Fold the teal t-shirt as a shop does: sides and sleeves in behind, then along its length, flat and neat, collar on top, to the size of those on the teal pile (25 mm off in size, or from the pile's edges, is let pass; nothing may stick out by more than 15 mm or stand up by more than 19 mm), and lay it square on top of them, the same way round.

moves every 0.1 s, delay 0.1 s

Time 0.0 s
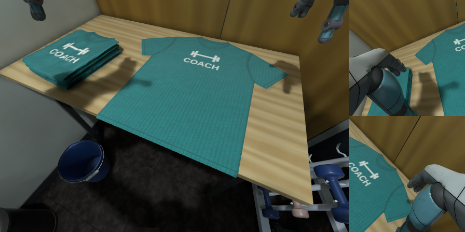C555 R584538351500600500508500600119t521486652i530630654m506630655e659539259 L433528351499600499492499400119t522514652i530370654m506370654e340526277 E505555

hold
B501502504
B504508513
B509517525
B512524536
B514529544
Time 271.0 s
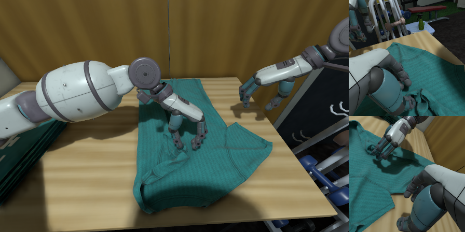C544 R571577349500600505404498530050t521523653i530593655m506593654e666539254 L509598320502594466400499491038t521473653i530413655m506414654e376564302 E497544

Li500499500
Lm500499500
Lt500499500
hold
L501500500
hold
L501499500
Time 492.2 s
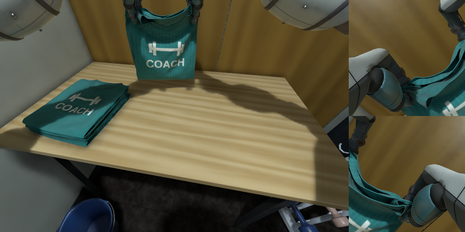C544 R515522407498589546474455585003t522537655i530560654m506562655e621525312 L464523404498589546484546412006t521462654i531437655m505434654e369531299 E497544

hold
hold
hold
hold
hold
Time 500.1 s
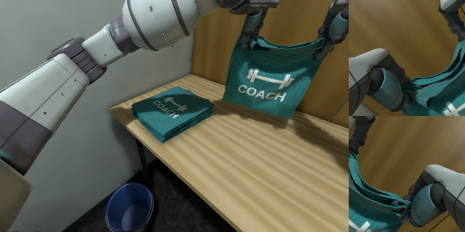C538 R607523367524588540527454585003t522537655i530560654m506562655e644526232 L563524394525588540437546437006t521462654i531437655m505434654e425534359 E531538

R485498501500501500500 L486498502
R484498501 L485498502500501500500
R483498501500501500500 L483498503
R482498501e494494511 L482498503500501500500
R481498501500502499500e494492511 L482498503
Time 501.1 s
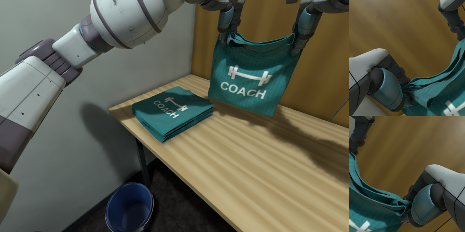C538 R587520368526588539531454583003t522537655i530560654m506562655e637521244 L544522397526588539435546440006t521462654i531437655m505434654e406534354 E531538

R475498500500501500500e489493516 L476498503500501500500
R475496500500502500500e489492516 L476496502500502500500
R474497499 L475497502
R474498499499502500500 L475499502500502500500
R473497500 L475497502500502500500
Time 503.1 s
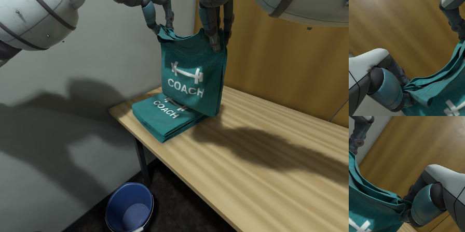C538 R527518364532588535542454578003t522537655i530560654m506562655e600491274 L488520399532588535427546450006t521462654i531437655m505434654e358535324 E531538

R472500496499502500500e476492513 L475500500500502500500
R473500495499502500500e476494513 L476500500500503500500
R473499495500502500500e475486508 L476499498
R473499494500502500500e474478503 L476500497500502501500
R474499493500502500500e475482504 L476499497500502501500
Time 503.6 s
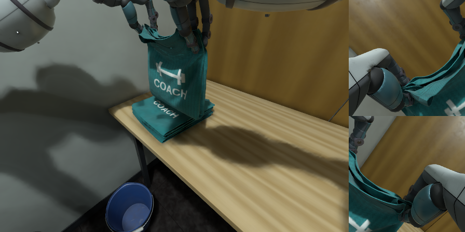C538 R512518361533588533546454576003t522537655i530560654m506562655e586484279 L475520398533588534425546453006t521462654i531437655m505434654e349535314 E531538

R475499493500502500500e477491507 L477499497499502500500
R477501494500502500500e478495508 L479500497499502500500
R478500494500502500500e477487503 L480501497500502500500
R478499494e476478497 L480500496500502500500
R479499492500502500500e475475494 L480499494500502500500
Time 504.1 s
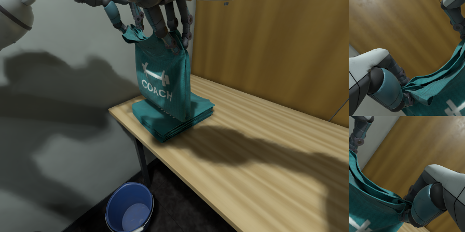C538 R499518358534588532549454574003t521537655i530560654m506562655e574477281 L463520396534588532423546456006t521462654i531436655m505434654e342534305 E531538

R480499491e476477493 L482499494
R482499492499501500500e479485497 L483500495500502500500
R484500493499501501500e483493501 L485500495
R485501494500501501500 L486501495
R485501492 L487502493
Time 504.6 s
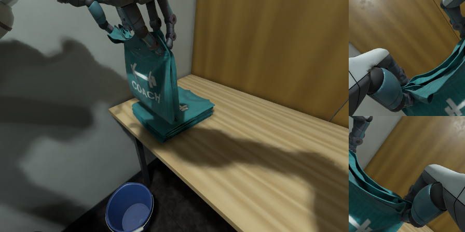C538 R489518353535588531551454573003t521537655i530560654m506562655e563470280 L453520393536588531422546458006t521462654i531436655m505434654e337533297 E531538

R486501492e486490497 L487502492
R488503492e484483491 L487503492
R489503492e487488494 L488503492
R490503492e491496499 L490503493
R492503494 L492503494
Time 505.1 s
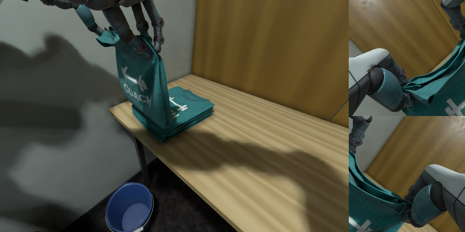C538 R482519349535588531551454573003t521537655i530560654m506562655e556465278 L446521389536588532422547458006t521462654i531436655m505434654e334532289 E531538

R494503495 L493503495
R496501497 L496501497
hold
L500500500
hold
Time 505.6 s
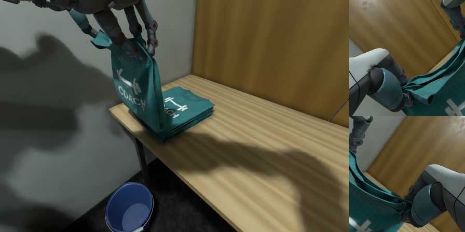C538 R479520347535588531551454573003t521537655i530560654m506562655e555465279 L444522387536588531422546458006t521462654i531436655m505434654e332532286 E531538

hold
hold
hold
hold
hold
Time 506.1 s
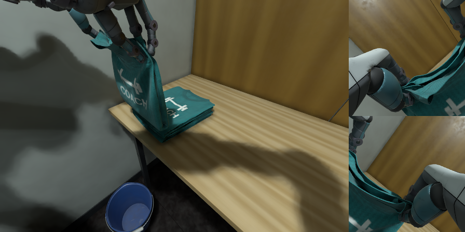C538 R479520347535588531551454573003t521537655i530560654m506562655e555465279 L444522387535588531422546458006t521462654i531436655m505434654e332532286 E531538

hold
hold
hold
hold
hold
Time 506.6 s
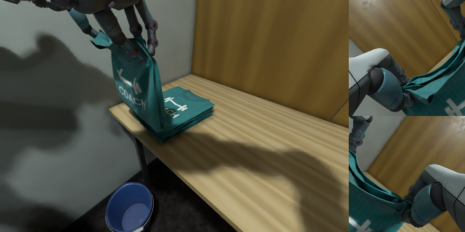C538 R479520347535588531551454573003t521537655i530560654m506562655e555465279 L444522387535588531422546458006t521462654i531436655m505434654e332532286 E531538

hold
hold
hold
R499502499 L499502499500500501500
R497504497 L497504498
R496506497499500501500 L496506497499500501500
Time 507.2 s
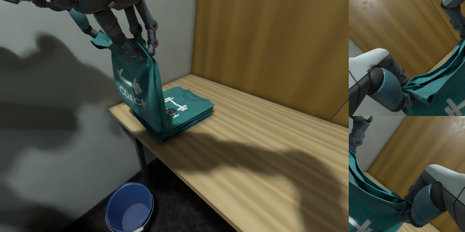C538 R479521347535588531551454573003t521537655i530560654m506562655e554465279 L444523387535588531421546458006t521462654i531436655m505434654e332532285 E531538

R496507497 L496507496498500502500
R498508497499500501500 L498508497
R499509498499500501500 L499509499499501502500
R499511499498500502500 L499511500498501502500
R500513500498500502500 L500512500498500502500
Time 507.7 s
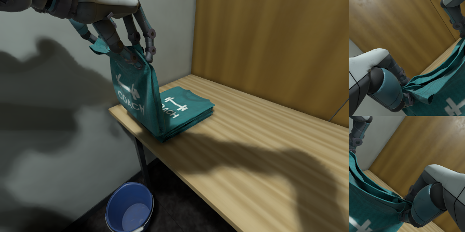C538 R477525346533590529552457574003t521537655i530560654m506562655e554468281 L442527386533590529420542458006t521462654i531437655m505434654e332531284 E531538

R501512501498500502500e504505503 L501511501498500502500
R503509502498500503500 L502510502498500503500
R506507505497500503500 L506507505498500503500
R510506508497500503500 L510505508498500503500
R513505511497500503500 L513505511497500504500
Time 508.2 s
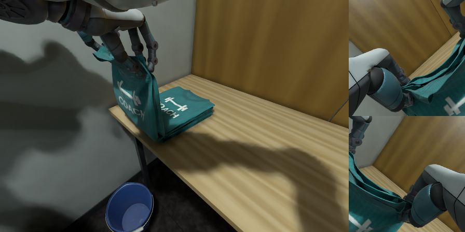C538 R479531347529592525554463576003t521537655i530560654m506562655e559472283 L444533387529592525418537456006t521462654i531437655m505434654e333531288 E531538

R515504513497500503500 L514504513497500504500
R515504513497500504500 L515504513497500504500
R515504513497500504500e517507499 L515505513497500504500
R514506512497500504500e515506499 L514506512497500504500
R514507511497500504500 L513507512497500504500
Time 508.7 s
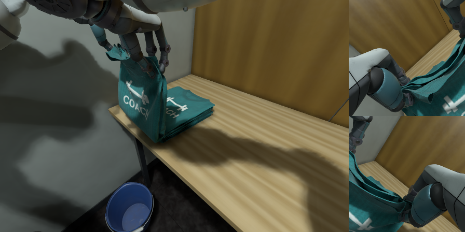C538 R486534354523595520556471577003t521537655i530559654m506561655e567476283 L451536394522596519416529454006t521462654i531437655m505434654e341533302 E531538

R513507511497500504500 L513507512497499504500
R513508512496500504500 L514508511497500504500
R514509512496500505500 L513508512497500504500
R514509511497500505500 L513509512497500505500
R513510511497500504500 L513510511496500505500
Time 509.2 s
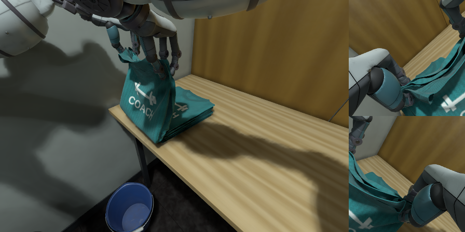C538 R494538360515598513558481579003t521537655i530559654m506561655e575483284 L458540400515598513414519452006t521462654i531437655m505434654e349536315 E531538

R513510511496500504500 L513510511496500505500
R512510511496500504500e512510500 L512510511497500504500
R512510510497500504500e512509499 L513510511497500504500
R512510510497500504500e512511500 L512510510497500504500e516501518
R512510510497500504500e512512500 L512510510497500505500e517500516
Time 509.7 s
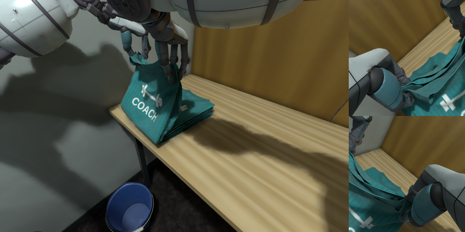C538 R500544366507600506559491580003t521537655i530559654m506561655e581490285 L465546405507600506413509452006t521462654i531437655m505434654e359538325 E531538

R512510510497500504500e511511500 L511510510497499505500
R511511509496500504500 L511511509496500504500
R510511509496500504500 L511511509497500504500
R510510509497500504500 L510511509497500504500
R511511509497500504500 L510510509497500504500
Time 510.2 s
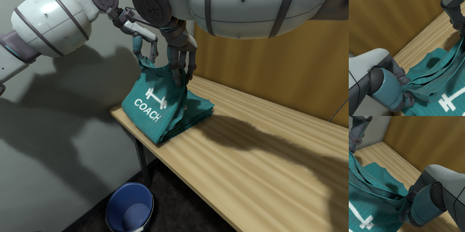C538 R506550371500600499560501580003t521537655i530559654m506561655e586496285 L470552410499600499413499451006t521462654i531437655m505434654e368540333 E531538

R510510508497500504500 L510509509497500503500
R508510507498500504500 L509510507498500503500
R508510507498500503500 L508510507498500504500
R508509506498500503500 L507509507498500504500
R508509506498500503500 L507509506498500503500
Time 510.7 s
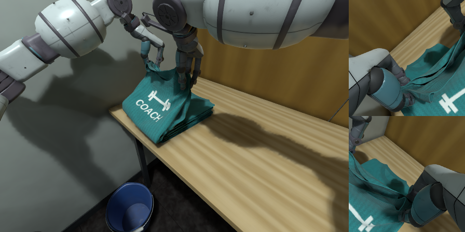C538 R510556375493600494560509580003t521537655i530559654m506561655e590503286 L475558415493600494413491451006t521462654i531437655m505434654e376541339 E531538

R507508506498500502500e503505500 L507508506498500502500
R506508505498500502500e501504501 L506508505498500502500
R505507504498500502500 L505507505498500502500
R505507504498500502500 L505506504498500502500
R504505504499499502500 L505505504499500502500
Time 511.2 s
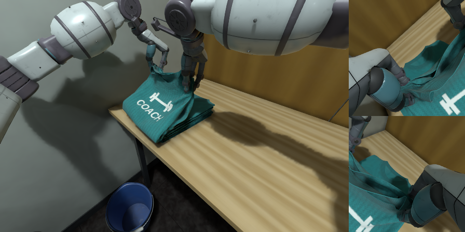C538 R514560377489599490559514579003t521537655i530559654m506561655e592506286 L478562417489599490414485452006t521462654i531437655m505434654e381542343 E531538

R503505503499499502500 L503505503499500502500
hold
hold
L500500500
R500500500
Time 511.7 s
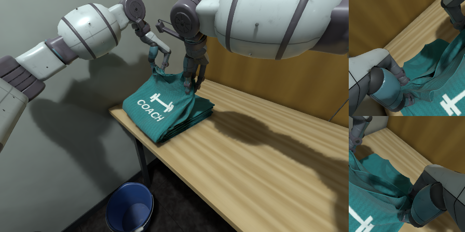C538 R514561378487599489558517580003t521537655i530559654m506561655e592507286 L479563418487598489414483452006t521462654i531437655m505434654e383542344 E531538

hold
hold
hold
hold
hold
R502501501499500501500 L502501501499500501500e502496501
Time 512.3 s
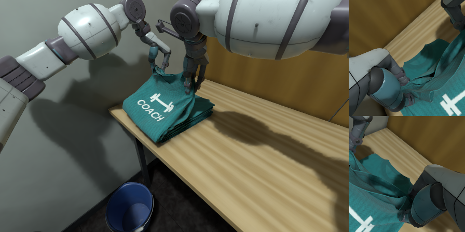C538 R514561379487599489558517580003t521537655i530559654m506561655e592507286 L479564418487598489414483452006t521462654i531437655m505434654e383542344 E531538

R504503503 L503503503
R505505504499500502500 L505504504499500502500
R506506505498500502500 L506506505498500502500
R507507506498500502500 L507506506498500502500
R507507506498500502500 L507507506498500503500
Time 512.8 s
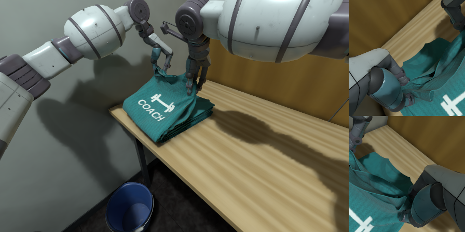C538 R517564381484598486558521579003t521537655i530559654m506561655e593511287 L481566420484598486415479452006t521462654i531437655m505434654e387542346 E531538

R507508506498501503500 L508508506498500503500
R508508506498501503500 L508508507498500503500
R509510507497500503500 L509509508497500503500
R509510508497500504500 L509510508497500503500
R508510507497500504500 L509511508497500504500
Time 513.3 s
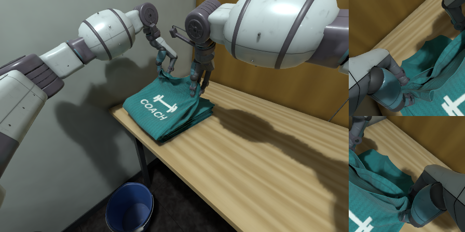C538 R521569384478596481557528577003t521537655i530559654m506561655e595516287 L486571424479596481416472454006t521462654i531437655m505434654e396542351 E531538

R509510507497500503500e501507501 L509510508498500504500
R509510507497500503500e501505500 L510510507498500503500
R509511507498500503500e502510501 L509510507497500503500
R509511507498500503500e502511501 L508510507497500504500e518499506
R509512507497500504500e501510501 L509511507498500504500
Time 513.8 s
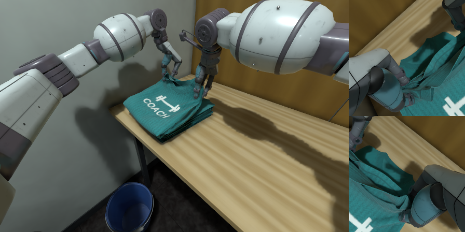C538 R525575388473593476555536576003t521537655i530559654m506561655e595521288 L490576428472593475418464455006t521462654i531437655m505434654e406542354 E531538

R508509507497500504500e500508501 L509509507498500503500
R507511505497500503500 L508512505497500503500
R507511505498500502500 L506511505498500503500
R506509505498500502500 L506508506498501503500
R506507504498500503500 L506508505
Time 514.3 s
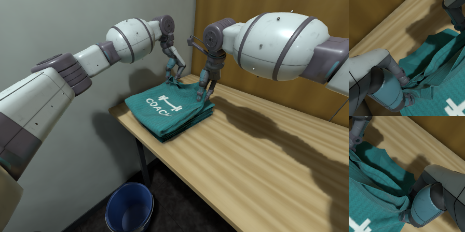C538 R529580391468590471553543574003t521536655i530559654m506561655e595526289 L494582431467590471420457457006t521462654i531437655m505434654e415543357 E531538

R505506503 L506507503499500502500
R505506503499500501500 L504506503499500502500
R503505502499500501500 L503504502499500502500
R502503502499500501500 L502503502
hold
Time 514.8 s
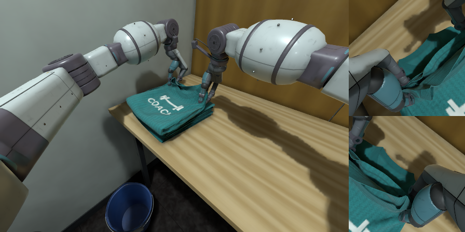C538 R531583392465588469551546573003t521536655i530559654m506561655e594528289 L496584432464588469422454458006t521462654i531437655m505434654e420543358 E531538

L500500500
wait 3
R500500500
hold
hold
L500500500499500500500
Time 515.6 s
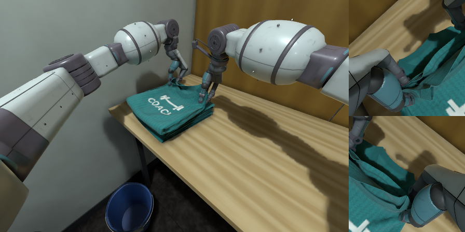C538 R531583392465588469551546573003t521536655i530559654m506561655e594528289 L496584432465588469422454458006t521462654i531437655m505434654e420543358 E531538

hold
hold
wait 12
R501501501 L501501501
R502501502499500501500 L502501502499500501500
R503502502499500502500 L503502503
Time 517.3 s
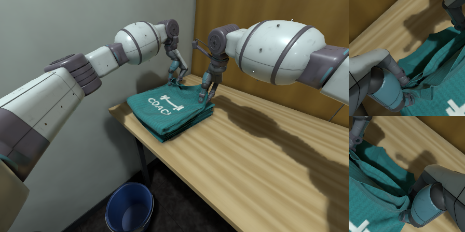C538 R532583393464588468551547572003t521536655i530559654m506561655e594529289 L496585432464588468422453459006t521462654i531437655m505434654e422543358 E531538

R504503503499500502500 L504503503499500501500
R504504504498500502500 L504503504498501502500
R504503504498499502500 L505503504498501502500
R505504504498499502500 L506503505498500502500
R505504504498500502500 L505503505498500503500
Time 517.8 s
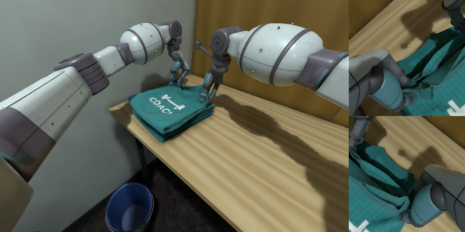C538 R534584394461585465549551571003t521536655i530559654m506561655e593531290 L498586434462585465423449461006t521462654i531437655m505434654e429543359 E531538

R504504504499500502500 L505503504
R505503504499500502500 L505504504499500502500
R505503504 L504503504
R504503504499500501500 L504503503499500501500
R503502503 L502503503
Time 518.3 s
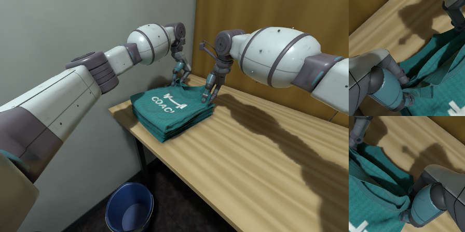C538 R536586396459583463547554570003t521536655i530559654m506561655e591533291 L500588436459583463425446462006t521462654i531437655m505434654e436542360 E531538

R502502502 L503502502500501501500
R501501501500500500500 L502501501
hold
hold
hold
hold
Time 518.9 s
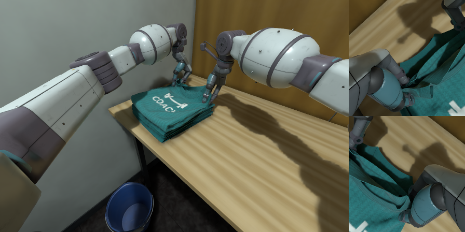C538 R536587397458583463547554570003t521536655i530559654m506561655e591534292 L501588437458583463425445462006t521462654i531437655m505434654e438542360 E531538

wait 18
R498498498 L498498499501500499500
R496495496501500499500 L496495497501500498500
R494493495502500497500 L493493495502500498500
R493492494502500497500e504488496 L493492494502500498500
R492491493502500497500e504487496 L492491493502499497500
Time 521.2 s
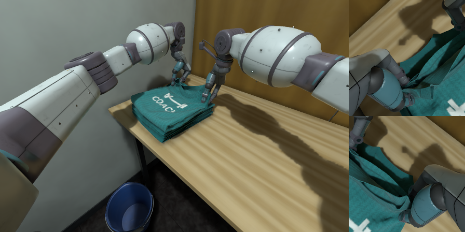C538 R534585395461585465548552571003t521536655i530559654m506561655e592531290 L499586435460585465424448461006t521462654i531437655m505434654e431542359 E531538

R492490493503500497500e505491496 L491490493503499496500
R492490493503500497500 L490489492503500496500
R491488492503499496500 L490488491503500496500
R490487491503499496500 L490488491503500496500
R489487491503500496500 L489487491503500496500e474497494
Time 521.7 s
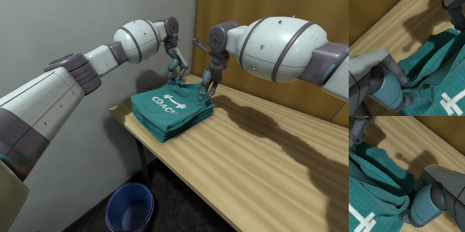C538 R531580392466589469551545573003t521537655i530559654m506561655e594527289 L495582432466589470421455458006t521462654i531437655m505434654e419543358 E531538

R489486491503500496500 L489486490503500496500
R488485490504500496500 L488485489503500496500
R488485489504500496500 L487485489504500495500
R488484489504500495500e499481497 L487484489504500495500
R487483489504500495500 L487484489504500495500
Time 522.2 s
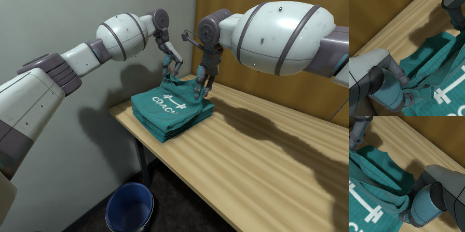C538 R524572386474594477555534576003t521537655i530559654m506561655e595518287 L489574426474594478418466455006t521462654i531437655m505434654e401542353 E531538

R486482489504500495500 L487483488504500494500
R487484488504500495500 L486483488504500494500
R486482488505500494500 L486482488504500495500
R486482488505499494500 L486482487504499495500
R486481487504499495500 L485482487504500494500
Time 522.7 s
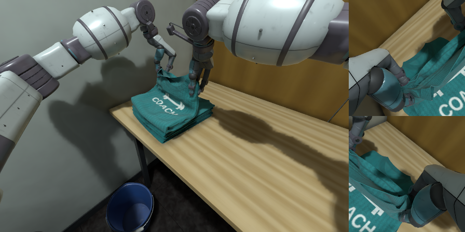C538 R517564380484598486558521579003t521537655i530559654m506561655e593510286 L482565420483598486415478452006t521462654i531437655m505434655e387542346 E531538

R486481487504500495500e493479497 L485482487504500494500
R485481488505500494500 L485482487505500494500e474497485
R485482487505500494500 L485482487505500495500
R485480487504500495500 L485480487504500494500
R485481487504500495500 L486482487504500494500
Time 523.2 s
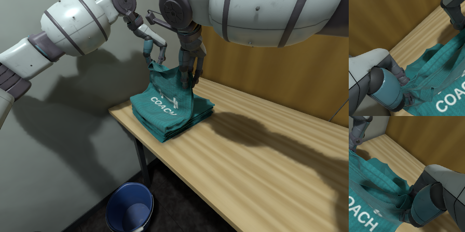C538 R510552373494600495559508580003t521537655i530559654m506561655e589498285 L475554413494600495413492451006t521461654i531436655m505434655e373540337 E531538

R485481488505500494500 L485482487504500494500
R486482487505500494500 L485482487504500495500
R485482487504500494500 L485482487504500495500
R486482487504500494500e486480497 L485482487505500494500
R485482487504500495500e486479496 L485482487505500494500
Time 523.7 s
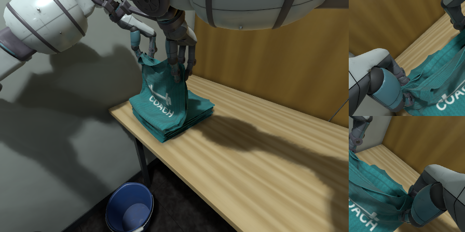C538 R502542367504600503559495580003t521537655i530559654m506561655e582488284 L467544407504600504413506451006t521461654i531436655m505434655e360538327 E531538

R485482487505500495500 L485483487504500495500
R485482488505500494500 L486482488504500495500
R487482488504500494500 L487482488504500495500
R487481489504500495500 L486482488504500494500
R487481489504500495500 L487481488504501494500
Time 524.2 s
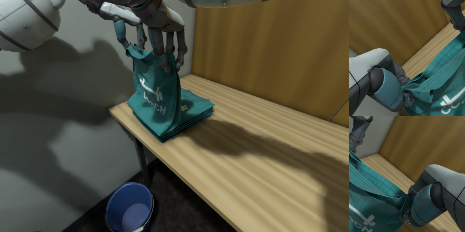C538 R495532360514598512558481579003t521537655i530559654m506561655e574479282 L460534400514598513415519451006t521461654i531436655m505434655e350536316 E531538

R487482489504500495500e486482494 L487482489504501495500
R488484489504500495500e485482494 L487484489504500495500
R488486489504500495500 L488486489504500495500
R487489489504500495500 L488490489504500496500
R488493490504500496500 L488494490504500496500
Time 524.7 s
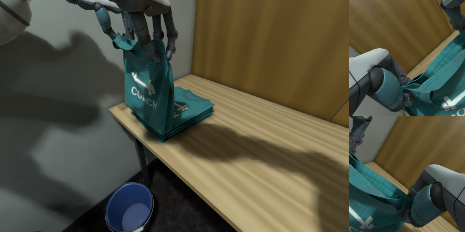C538 R489524355523595520556470577003t521537655i530559654m506561655e566471280 L453525394523595521417530454006t521461654i531436655m505434655e342533305 E531538

R488497490503500496500 L488497490503500496500
R489499490502500497500 L489499490502500497500
R489500490502500497500 L489500490502500497500
R490501490502500498500e488493498 L490500491502500497500e490500481
R490501491502500498500 L490501491
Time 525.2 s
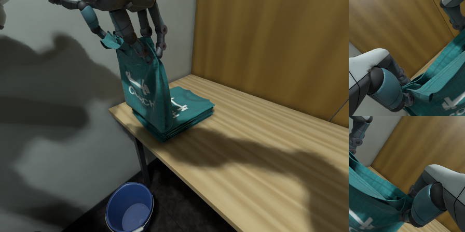C538 R482522349529592525554462575003t521537655i530559654m506561655e560467279 L447524389529592526419538455006t521461654i531436655m505433655e335532293 E531538

R490500492502500498500 L490501492501500498500
R491501493 L492502493501500498500
R493502494500500499500 L493502494501500499500
R497501496500500499500 L496501496
hold
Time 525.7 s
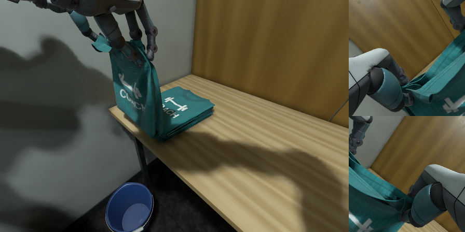C538 R478523346531591527553459575003t521537655i530559654m506561655e555466279 L443525385531591528420541456006t521461654i531436655m505433655e332531286 E531538

hold
hold
hold
hold
L500500500
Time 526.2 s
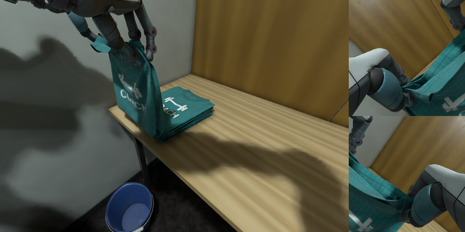C538 R478523345532591527553459575003t521537655i530559654m506561655e555466279 L443525385531591528420541456006t521461654i531436655m505433655e332531286 E531538

hold
hold
hold
R500503500 L500503500
R500506500 L500506500
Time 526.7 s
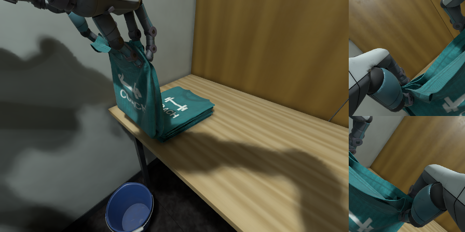C538 R478523345532591527553459575003t521537655i530559654m506561655e555466279 L443525385531591528420541456006t521461654i531436655m505433655e332531286 E531538

R499508500 L500508500
R500509500 L500508500
R500509500 L500508500500501500500
R500509500500499501500 L501508501
R501508501 L501508502500500501500
